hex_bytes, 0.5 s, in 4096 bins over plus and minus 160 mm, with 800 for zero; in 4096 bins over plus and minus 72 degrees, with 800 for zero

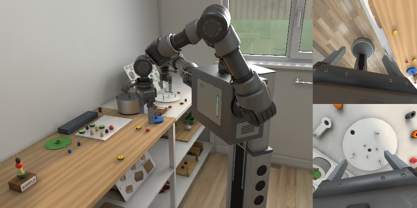R 48 665 2146, 0 100 0, 52 0 -86, 110. L -60 442 1068, 0 100 0, -35 0 94, 110. Base. Camera 743, -1 34 94, 100 4 0

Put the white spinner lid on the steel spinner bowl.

7F37FEA5B800800800000800800800800800800000800800800
